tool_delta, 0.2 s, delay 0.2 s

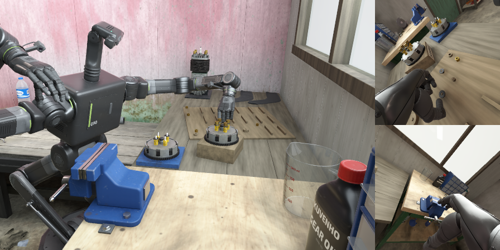R -368 238 821, 30 94 -17, 82 -35 -46, 96, tips 15 -12 123, 21 106 124, 4 106 125, -13 107 122, -28 104 102. L 176 507 1399, 0 100 0, 31 0 95, 18, tips 17 -24 106, 17 -70 107, 6 -43 74, -10 -40 66, -21 -39 59. Base. Camera 541, 1 34 94, 100 -2 0

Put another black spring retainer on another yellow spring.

R500500500 L500500518500500500501t500500500i500500500m500500500r500500500l500500500
